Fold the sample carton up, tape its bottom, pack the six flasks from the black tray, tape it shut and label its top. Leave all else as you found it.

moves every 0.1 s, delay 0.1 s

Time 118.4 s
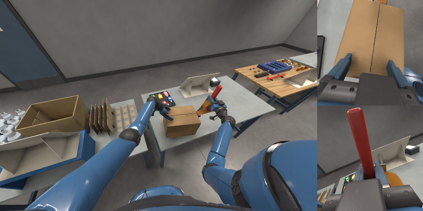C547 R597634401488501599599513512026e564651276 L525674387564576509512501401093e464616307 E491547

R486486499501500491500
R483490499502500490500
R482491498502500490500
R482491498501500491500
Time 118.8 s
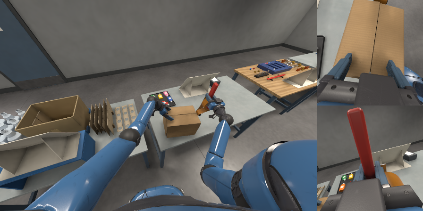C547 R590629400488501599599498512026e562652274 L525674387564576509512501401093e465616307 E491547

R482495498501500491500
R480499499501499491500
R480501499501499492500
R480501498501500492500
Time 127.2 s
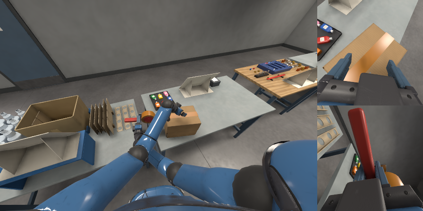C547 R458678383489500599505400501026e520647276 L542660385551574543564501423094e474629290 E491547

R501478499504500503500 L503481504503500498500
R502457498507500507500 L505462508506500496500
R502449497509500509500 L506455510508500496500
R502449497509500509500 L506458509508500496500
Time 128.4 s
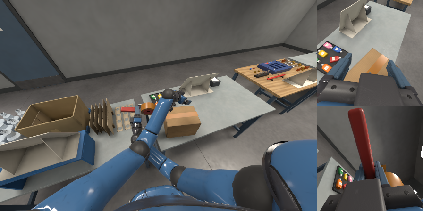C547 R459645382491479597527406482026e524649273 L546632392558560555565508424094e476625294 E491547

R500498500 L500499500
R500493500e499494500 L500494500e500494500
R500485500e499486500 L500485499e500486500
R500478499e500480500 L500478499e500480500
R500476498e500479500 L500477498e500478500
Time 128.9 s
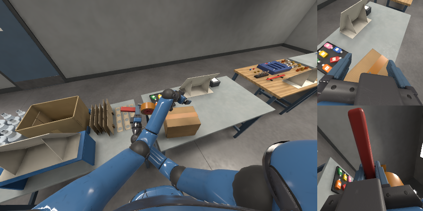C547 R459645382491479597527406482026e524648273 L546631392558560555565508424094e476623294 E491547

R500478499e500479500 L500479498e500479500
R500484500e499483501 L500485499e500484500
R500492500e499491500 Le500492500
L500499500
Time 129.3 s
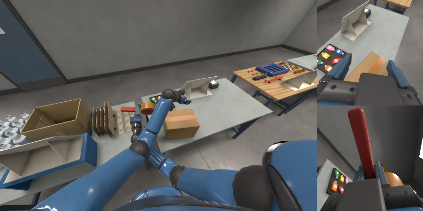C547 R459645382491479597527406482026e524649273 L546632392558560555565508424094e476625294 E491547

hold
hold
hold
hold
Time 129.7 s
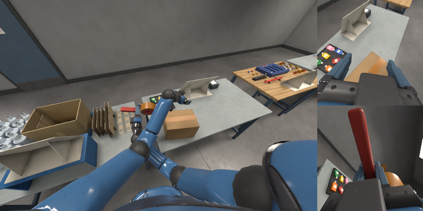C547 R459645382491479597527405482026e524649273 L546632392558560555565508424094e476625294 E491547

B500498501
B500493504
B500487507
B501482509
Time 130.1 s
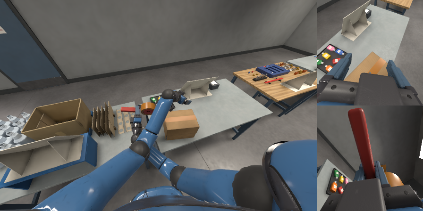C547 R459645382491479597527405482026e526649273 L547632392558560555565508424094e477625294 E491547

B501477511
B501472514
B501468517
B501464520
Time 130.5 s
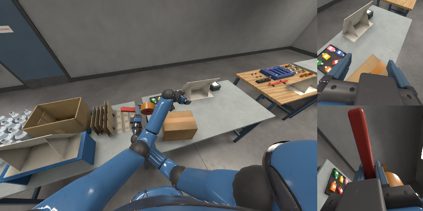C547 R459645382491479597527405482026e525649273 L546632392558560555565508424094e476625294 E491547

B501460522
B501455524
B502451525
R502499500 B502449527
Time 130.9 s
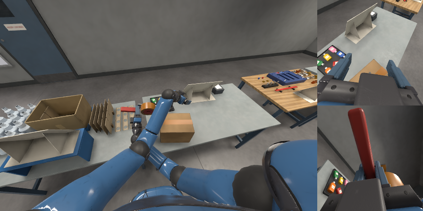C547 R459645382491479597527405482026e525649273 L546632392558560555565508424094e477625294 E491547

B502446529
B502443530
B503441531
B503441531
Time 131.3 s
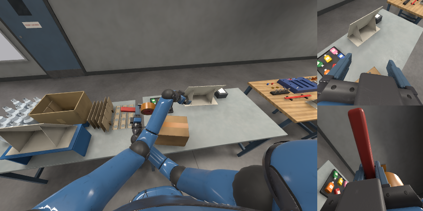C547 R459645382491479597527406482026e525649273 L546632392558560555565508424094e476625294 E491547

B503439532
B503438533
B503438533
B503438533
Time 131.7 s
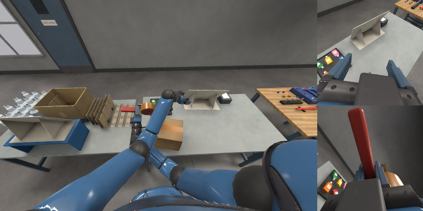C547 R459645382491479597527406482026e524649273 L546632392558560555565508424094e476625294 E491547

B502438533
B502439532
B503441531
B503443530
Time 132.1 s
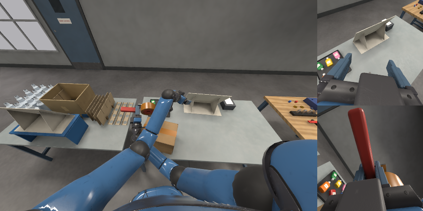C547 R459645382491479597527406482026e524649273 L546632392558560555564508424094e476625294 E491547

B502445529
B502448528
B502451526
B502454524
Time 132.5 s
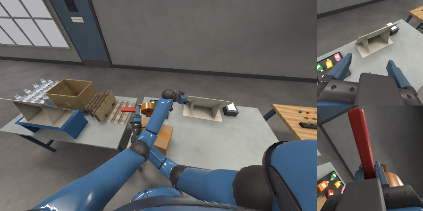C547 R459645382491479597527406482026e524649273 L546632392558560555564508424094e476625294 E491547

B501458523
B501462520
B501466518
B501471516
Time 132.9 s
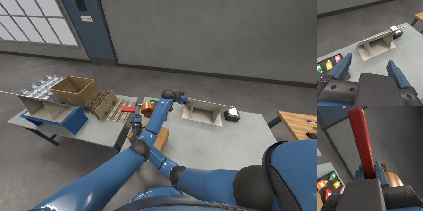C547 R459645382491479597527406482026e524649273 L546632392558560555564508424094e476625294 E491547

B501476513
B500480510
B500485508
B500491505
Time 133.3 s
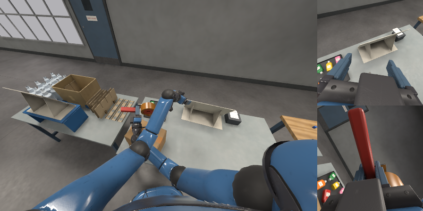C547 R459645382491479597527406482026e524649273 L546632392558560555564508424094e476625294 E491547

hold
hold
hold
hold
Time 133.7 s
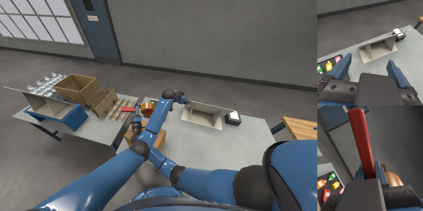C547 R459645382491479597527405482026e525649273 L546632392558560555565508424094e476625294 E491547

hold
hold
hold
hold
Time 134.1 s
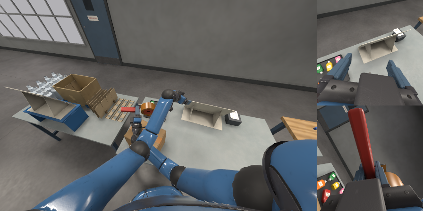C547 R459645382491479597527406482026e524649273 L546632392558560555564508424094e476625294 E491547

hold
R515496479500504504500
R532494459499509510500
R544501454498513515500
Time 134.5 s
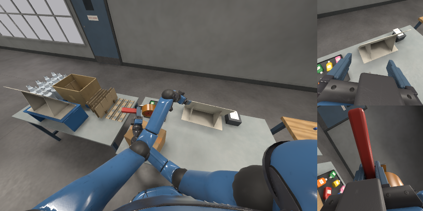C547 R466645373499480598533408481026e530652266 L546632392558560555565508424094e477625293 E491547

R551508459498516519500
R554515465498518521500
R555520469498519522500
R555523472498520523500
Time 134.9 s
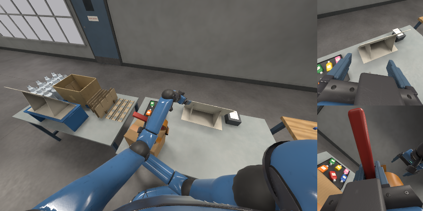C547 R488651357530489595556422473026e538655259 L546632392558560555564508424094e476625294 E491547

R555525473497520523500
R556526473497521524500
R557527473497521524500
R556529474497521524500
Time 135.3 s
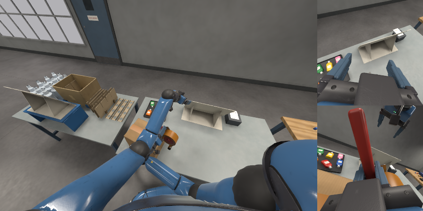C547 R513663346558509581571444456026e546655254 L546632392558560555564508424094e476625294 E491547

R555531475497522525500
R554531477496522525500
R553532477496522525500
R552533478496521525500
